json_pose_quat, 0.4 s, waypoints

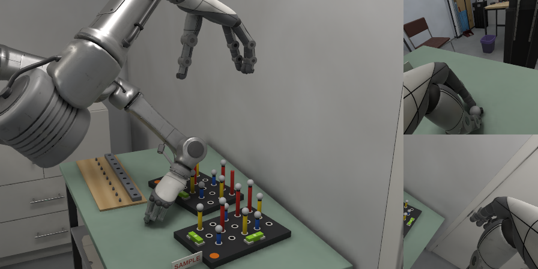R 538 -427 564, 0 0 -100, 100 0 0, 104, tips 9 -10 133, 25 112 135, 7 113 135, -11 113 131. L 552 30 17, -31 26 -91, 64 77 0, 6, tips 16 -34 134, 17 -63 135, 7 -48 77, -11 -44 69. Base. Camera 148 -1282 792, 37 86 -36, 92 -40 0
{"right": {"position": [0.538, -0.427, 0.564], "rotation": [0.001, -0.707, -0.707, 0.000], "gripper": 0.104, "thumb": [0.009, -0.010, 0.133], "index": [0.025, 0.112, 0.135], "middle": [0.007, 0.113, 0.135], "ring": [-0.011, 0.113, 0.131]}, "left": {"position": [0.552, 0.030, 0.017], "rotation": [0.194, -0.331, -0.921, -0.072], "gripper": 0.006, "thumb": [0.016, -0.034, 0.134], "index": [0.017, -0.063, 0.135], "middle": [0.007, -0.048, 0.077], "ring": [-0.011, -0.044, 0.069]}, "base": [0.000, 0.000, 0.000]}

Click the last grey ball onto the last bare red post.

{"right": {"rotation": [0.001, -0.707, -0.707, 0.001]}, "left": {"position": [0.551, 0.031, 0.023], "rotation": [0.112, -0.275, -0.952, -0.072], "gripper": 0.000, "thumb": [0.016, -0.039, 0.133], "index": [0.017, -0.059, 0.134], "middle": [0.007, -0.048, 0.072], "ring": [-0.011, -0.044, 0.064]}}
